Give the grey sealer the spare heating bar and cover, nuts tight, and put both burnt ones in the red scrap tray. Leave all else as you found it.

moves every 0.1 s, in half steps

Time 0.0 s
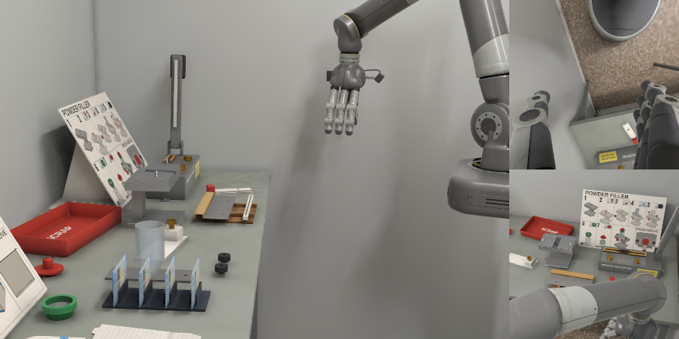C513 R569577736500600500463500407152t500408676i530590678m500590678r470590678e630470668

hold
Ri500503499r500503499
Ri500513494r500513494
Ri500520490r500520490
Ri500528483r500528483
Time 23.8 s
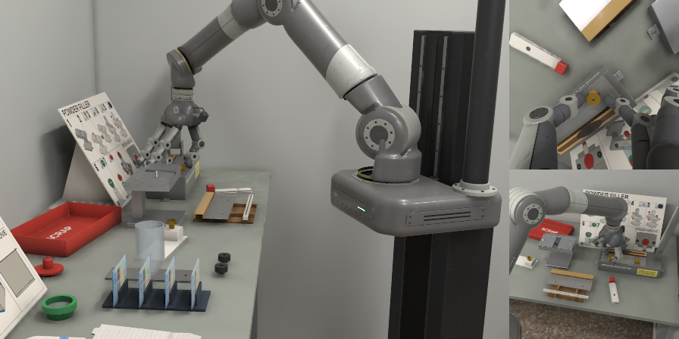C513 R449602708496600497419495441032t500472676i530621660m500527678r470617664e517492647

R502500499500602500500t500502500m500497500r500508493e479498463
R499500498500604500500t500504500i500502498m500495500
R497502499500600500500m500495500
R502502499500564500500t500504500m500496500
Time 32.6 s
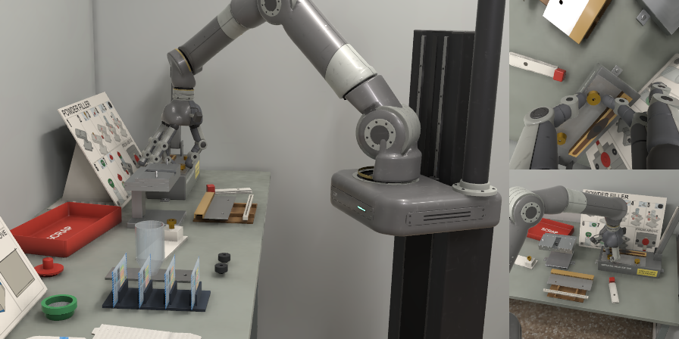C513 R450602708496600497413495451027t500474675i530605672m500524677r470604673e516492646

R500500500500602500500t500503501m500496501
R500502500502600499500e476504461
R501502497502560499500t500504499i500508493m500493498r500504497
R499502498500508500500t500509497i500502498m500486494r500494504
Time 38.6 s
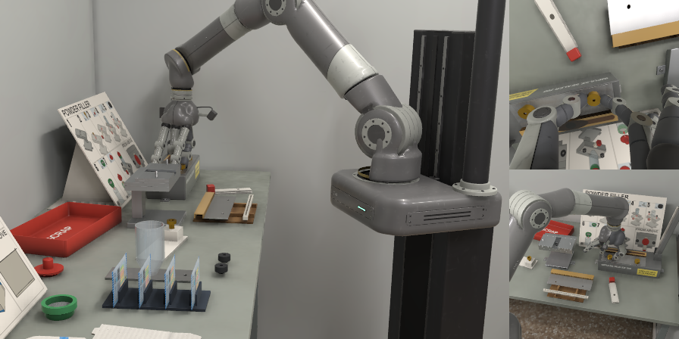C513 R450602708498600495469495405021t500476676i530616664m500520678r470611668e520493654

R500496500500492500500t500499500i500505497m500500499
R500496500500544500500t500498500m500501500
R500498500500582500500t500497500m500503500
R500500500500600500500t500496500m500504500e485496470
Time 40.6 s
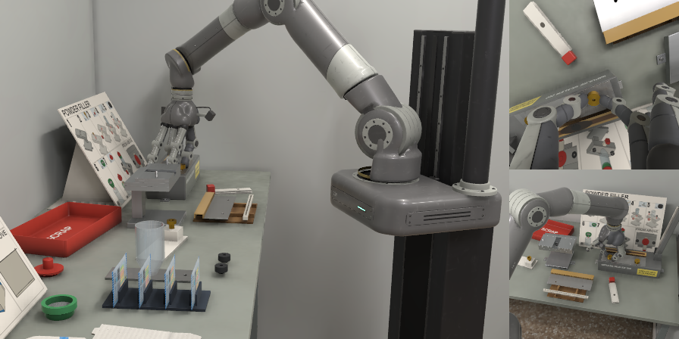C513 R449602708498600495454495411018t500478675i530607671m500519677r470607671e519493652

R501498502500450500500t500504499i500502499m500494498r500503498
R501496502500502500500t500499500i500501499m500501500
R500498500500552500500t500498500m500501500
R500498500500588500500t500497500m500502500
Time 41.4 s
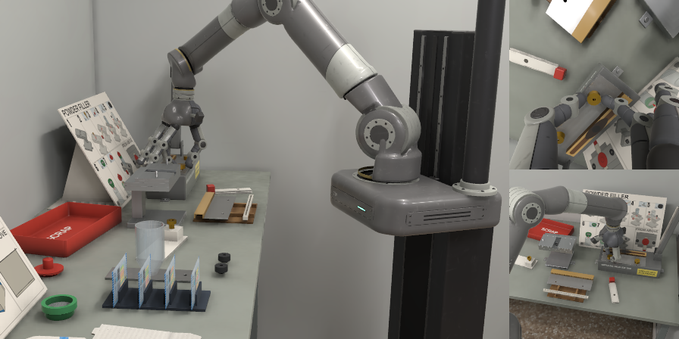C513 R450602708496600497415495447026t500473675i530609669m500523677r470610669e517492647

R499500498500604500500t500501500i500515488m500500501r500515488
R500502500500602500500t500510497i500509493m500486496r500509493
R500502500500568500500t500501500i500506494m500497500r500506494
R499502498500520500500t500513496i500499501m500481493r500500499
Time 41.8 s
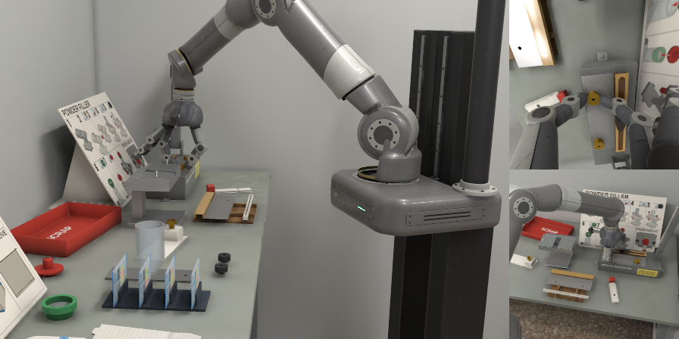C513 R450602708495600501403495524021t500476675i530621660m500520677r470622659e513492641

R501502497500468500500t500522491i500493506m500468484r500496503
R502502499500422500500t500525489i500492506m500465481r500494505
R500500500500400500500t500522491i500492506m500468484r500494504e513500527
R500500500500396500500t500520492i500492506m500470486r500495503
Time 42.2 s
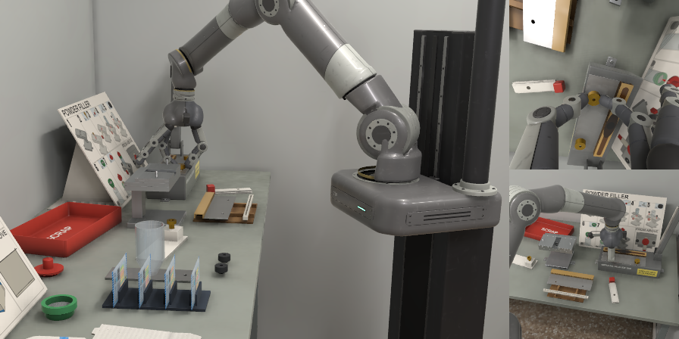C513 R450602708495600499403495476017t500478674i530614665m500519676r470613667e516492644

R500500500500398500500t500518493i500492505m500472488r500496503
R500500500500398500500i500492505m500473488r500492505
R500500500500398500500t500517494i500494504m500474489r500493504
R500500500500396500500t500516494i500493504m500475489r500497502
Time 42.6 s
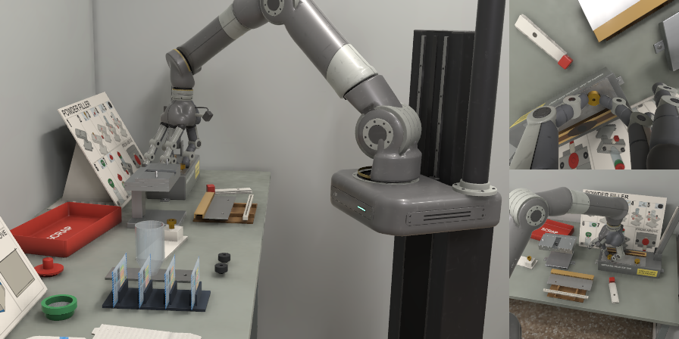C513 R449602708497600496441495420018t500478674i530606671m500519677r470606671e519493651

R500500500500412500500t500511497i500496502m500483494
R501500502500460500500t500503499i500501499m500496499r500502499
R501498502500500500500t500499500i500505497m500501500r500501499
Rt500498500m500502500
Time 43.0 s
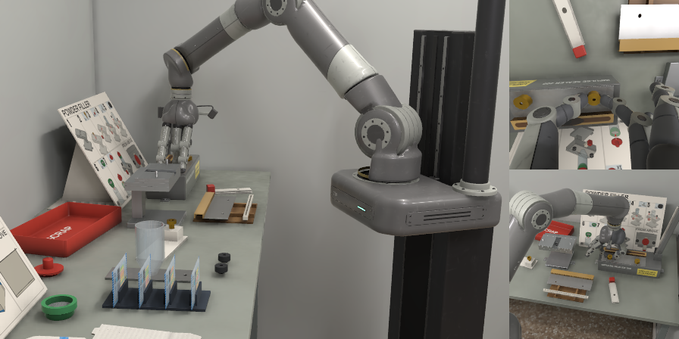C513 R449602708499600495483495402021t500477675i530604672m500521677r470606671e520494654

Rt500497500m500502500
hold
Rm500501499
R500498500500512500500
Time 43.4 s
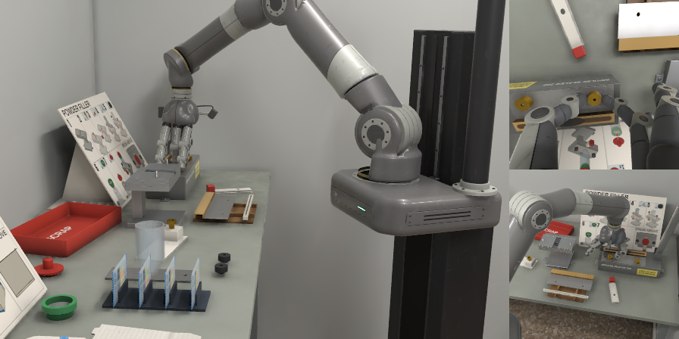C513 R450602708499600495481495402026t500474675i530606671m500523677r470607671e520493654

R499498498500544500500
R501500497500574500500
R502500499500586500500t500499500i500506496m500502501r500506496
R500500500500586500500t500498500i500512492m500503501r500511492
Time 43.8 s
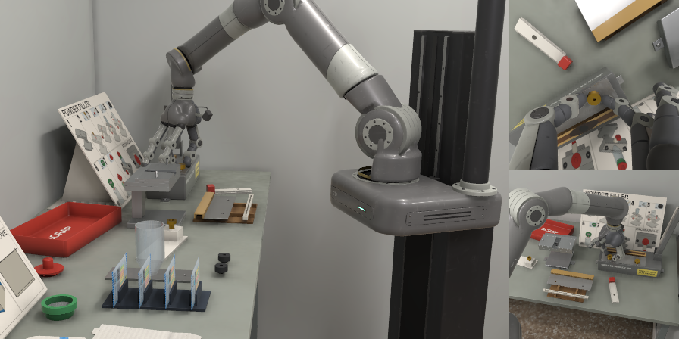C513 R450602708496600496432495427027t500474675i530609669m500524677r470610669e519492650

R499500498500586500500i500512492r500511492
R500498500500586500500t500498501i500510492m500502501r500510492
R502498499500586500500i500507494r500507494
R502500499500586500500t500504501i500506495m500496501r500506495
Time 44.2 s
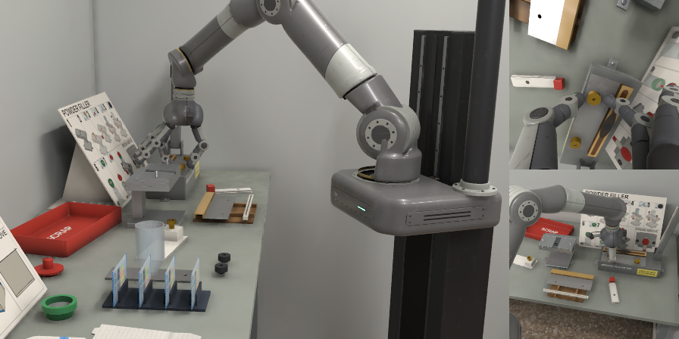C513 R450602708495600498403495477032t500472676i530619662m500526678r470621660e516492645

R499502498500586500500e479504466
R499502498500572500500t500505500m500495500
R499502498t500505498i500501499m500492497r500499501
R500502500500486500500t500512496i500496503m500483494r500494505
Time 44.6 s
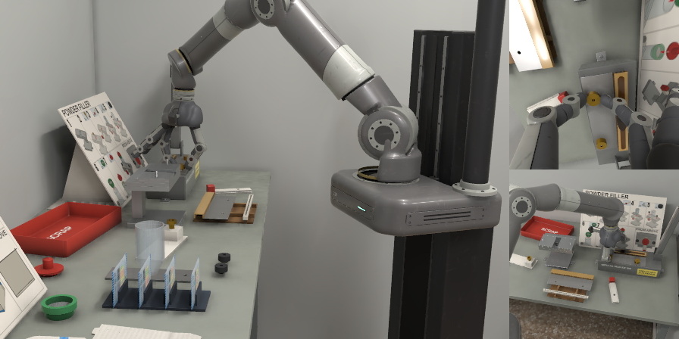C513 R450602708495600501403495524021t500476676i530624658m500520677r470624658e513492640

R500502500500438500500t500502500i500500499m500500501r500501499
R501500502500408500500t500501500i500501499m500499500r500502498
R501500502500398500500t500505498i500498501m500493497r500499501
R499500503500396500500t500508497i500494505m500489495r500492506
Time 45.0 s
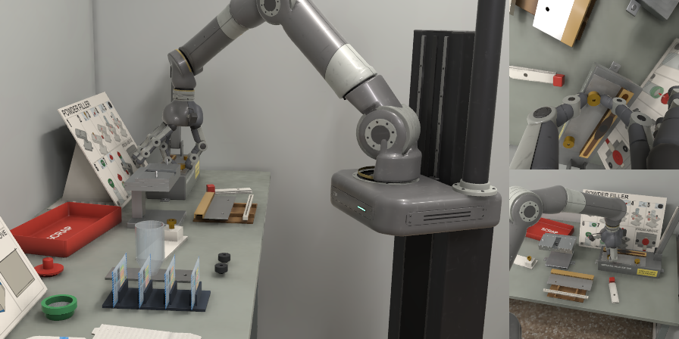C513 R450602708495600497410495456020t500477676i530622659m500520677r470622659e516492646

R500500500500396500500t500506498i500492506m500491497
R500500500500396500500t500507498i500492506m500489497r500492506
R498500501500398500500t500509497i500492506m500486495r500492505
R500500500500402500500t500508498i500494504m500488496
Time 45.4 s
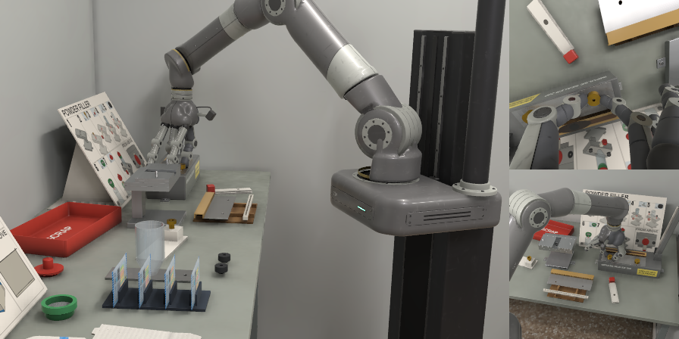C513 R450602708499600495468495405019t500477675i530612666m500519677r470611667e519493652

R500498500500440500500t500503499i500500499m500495498r500500499
R500496500500490500500t500499500i500505496m500501500r500506496
R500496500500538500500t500498500m500502500
R500498500500574500500t500497500m500503500
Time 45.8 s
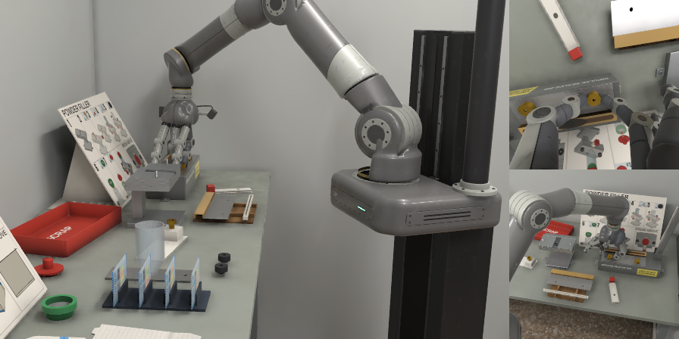C513 R450602708498600495465495406023t500475676i530615663m500522678r470615664e520493653

R500500500500590500500t500496500m500504500
R501500497500592500500
R502500499500592500500i500504498m500503500r500504497
R500498500500592500500t500502500i500509494m500498500r500509493
